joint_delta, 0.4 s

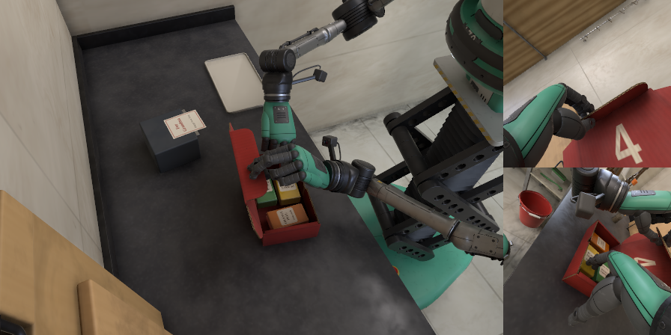R joints 43 22 -46 90 65 -71 -52, 480 4 41, 11 2 -99, -1 100 2, 96, tips 15 -9 124, 24 103 125, 6 103 125, -10 40 66, -21 39 59. L joints 28 41 -60 104 -83 -65 115, 560 146 171, 97 5 -23, -23 -2 -97, 0, tips 16 -40 123, 26 -51 125, 6 -52 125, -10 -41 57, -22 -41 52. Torso joints 249. Base. Camera 632 571 743, -9 -61 -79, -99 15 0

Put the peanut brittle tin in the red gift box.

R504496493491493495502499t500500500i500499500m501500501r500500500l500500500 L488498496495508502500501t500501499i501498500m501496501r501501500l500500500 B500500500
